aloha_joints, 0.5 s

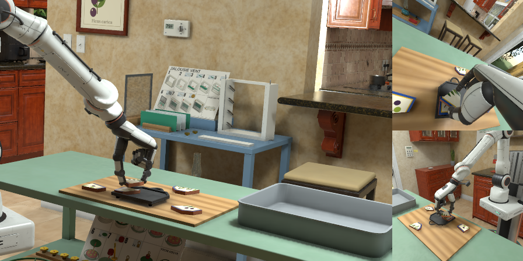R joints 0 1 129 -28 18 26, 578 -4 74, -1 0 -100, 98 -18 -1, 32, tips 21 30 176, 22 103 178, 9 64 89, -14 61 80, -31 59 73. Torso joints 463. Base. Camera -643 -1550 569, 68 71 -17, 73 -68 6
[0.003, 0.010, 2.250, -0.482, 0.314, 0.449, 0.24, 0.021, 0.030, 0.176, 0.022, 0.103, 0.178, 0.009, 0.064, 0.089, -0.014, 0.061, 0.080, -0.031, 0.059, 0.073, 0.463, 0.000, 0.000, 0.000]

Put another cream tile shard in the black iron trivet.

[0.107, 0.014, 2.251, 0.257, 0.285, -0.487, 0.13, 0.023, 0.047, 0.173, 0.024, 0.085, 0.174, 0.009, 0.064, 0.089, -0.015, 0.061, 0.080, -0.030, 0.059, 0.073, 0.463, 0.000, 0.000, 0.000]
